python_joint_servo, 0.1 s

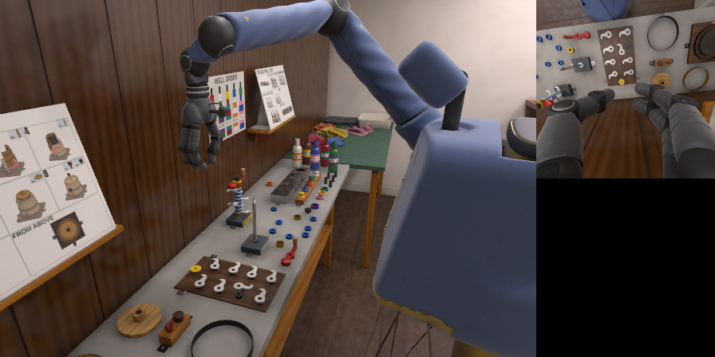R joints 140 -6 -109 84 -71 52 91, 639 272 435, 0 -1 -100, 0 100 -1, 31, tips 0 -29 176, 15 24 177, -15 24 177. Torso joints 592. Base. Camera 10 971 736, 48 -80 -36, -86 -51 -1
arm.servo_j([2.451, -0.105, -1.900, 1.473, -1.231, 0.909, 1.588])
arm.gripper.move(0.031)
arm.move_thumb(0.000, -0.029, 0.176)
arm.move_index(0.015, 0.024, 0.177)
arm.move_middle(-0.015, 0.024, 0.177)
torso.move(0.592)
base.move(0.000, 0.000, 0.000)

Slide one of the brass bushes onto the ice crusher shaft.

arm.servo_j([2.449, -0.100, -1.900, 1.476, -1.229, 0.908, 1.588])
arm.gripper.move(0.032)
arm.move_index(0.015, 0.027, 0.178)
arm.move_middle(-0.015, 0.027, 0.178)
base.move(0.000, -0.001, 0.000)
